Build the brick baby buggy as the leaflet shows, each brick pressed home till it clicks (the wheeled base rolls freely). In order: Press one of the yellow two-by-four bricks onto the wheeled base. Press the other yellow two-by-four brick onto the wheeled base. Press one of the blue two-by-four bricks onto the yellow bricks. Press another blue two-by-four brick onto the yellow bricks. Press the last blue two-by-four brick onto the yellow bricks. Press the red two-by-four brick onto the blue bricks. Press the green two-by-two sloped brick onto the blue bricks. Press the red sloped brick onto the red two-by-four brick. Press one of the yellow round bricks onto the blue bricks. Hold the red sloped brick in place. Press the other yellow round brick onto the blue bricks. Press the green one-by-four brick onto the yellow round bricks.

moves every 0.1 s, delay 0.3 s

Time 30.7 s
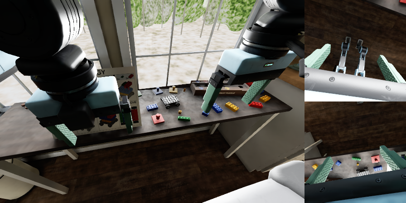C542 R549550301500600500404500473110e616486266 L475558285501600500597499525110e401515265

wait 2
R500500502501500501500
R500499506503500502500
R500499509505500503500
R501498513507501504500
R501497516509501506500e508504493
R500496519510500507500e509504492
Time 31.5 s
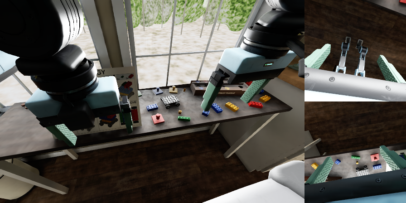C542 R549550303498600503404499473110e617487266 L475558285501600500597499525110e401515265

R500495522512500507500e511506492
R501492526514500508500e513508492
R501489528517499510500e515510490
R501486529518498511500e516512489
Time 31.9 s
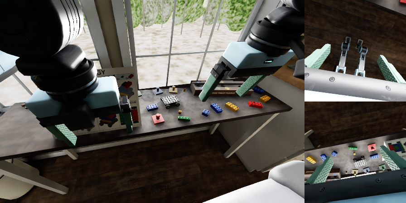C542 R548549310489598516404493473110e620489264 L475558285501600500597499525110e401515265

R501483529519498511500e517515490
R501479529521497511500e517516490
R500475529523496512500e518518490
R500471527524494512500e518520490
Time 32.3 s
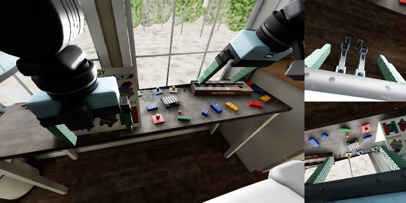C542 R549544323474588539406485469110e627493260 L475558285501600500597499525110e401515265

R499468523525493512500e517523491
R498465519526492513500e517525492
R496462513527491513500e517527494
R495460506528489512500e515528496
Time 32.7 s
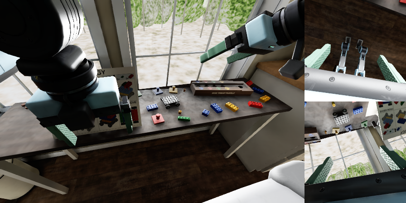C542 R548532335455564563412481456110e634501256 L475558285501600500597499525110e401515265

R493460499529487511500e514530498
R491460491530486510500e512532501
R489461482531484510500e511534503
R487464472532482509500e509534505
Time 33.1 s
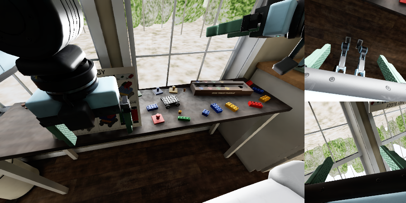C542 R546516339436525572424487437110e641512253 L475558285501600500597499525110e401515265

R487468465532482507500
R489473462532483505500
R493480464531484502500e502524508
R496488466529486499500e501519506
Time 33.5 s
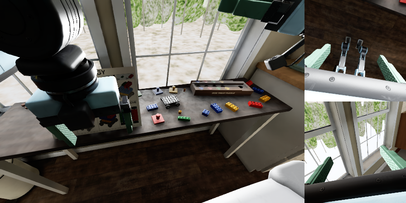C542 R541499329419483556442512419110e646526254 L475558285501600500597499525110e401515265

R496497467528487496500e500516507
R494505466528487494500e500514508
R492515466527486491500e498511509
R492523467526486489500e497510510
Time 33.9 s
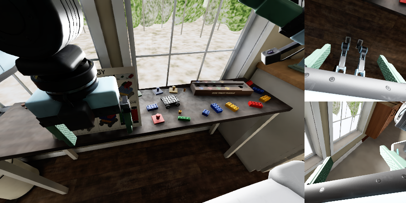C542 R539492313410463523460547421110e647536257 L475558285501600500597499525110e401515265

R493530470525486487500e497511512
R493536474524486485500e496509513 Le500500499
R495542478522486482500e495507515
R497548481522486480500e495504514 Le500500499
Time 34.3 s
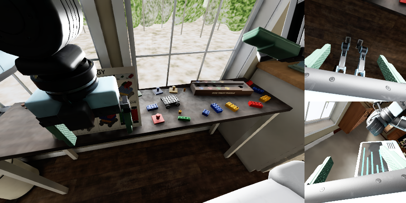C542 R536499299404473490483580442110e646541261 L475558285501600500597499525110e401515265

R500551488520488479500e495503514
R503553492521488477500e495500515
R507552498519490476500e494499514
R511550503518491476500e494497513 Le501500500
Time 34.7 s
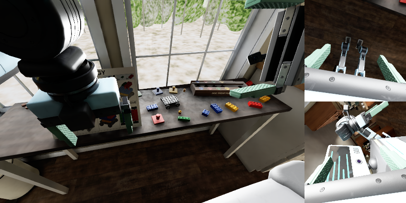C542 R534517290406504468514594470110e644545266 L475558285501600500597499525110e401515265

R514547508516493475500e494496514
R517542512515494476500e495495513
R521538515514495476500e495494512
R523533517513497476500e494494511
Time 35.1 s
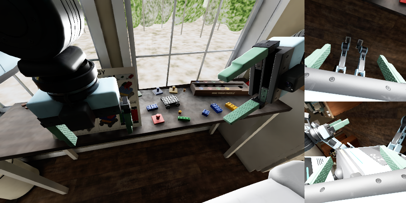C542 R537540290420546462549587503110e642544271 L475558285501600500597499525110e401515265

R524528519512498477500e494492509 Le500500500
R525523520511499478500e494492508
R526518519511500479500e494492507
R525514518510500481500e495492505
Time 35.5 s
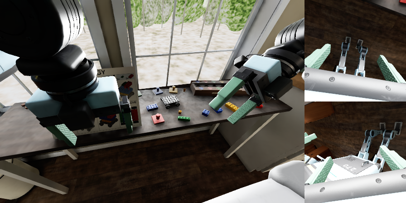C542 R546556298444578471575562523110e639542276 L475558285501600500597499525110e401515265

R524510518509501482500e497492504
R523507517508502483500e497493504
R520503515507502485500e497493504
R518502512505501487500e497495504
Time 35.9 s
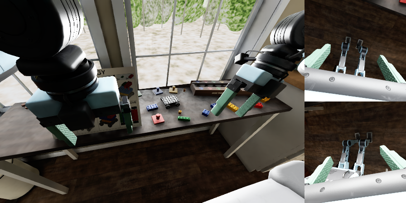C542 R557563306470594485589533530110e637539279 L475558285501600500597499525110e401515265

R516501510504501489500e497495503
R513500509504502491500e499495501
R510498507504502493500
R507499504503501495500
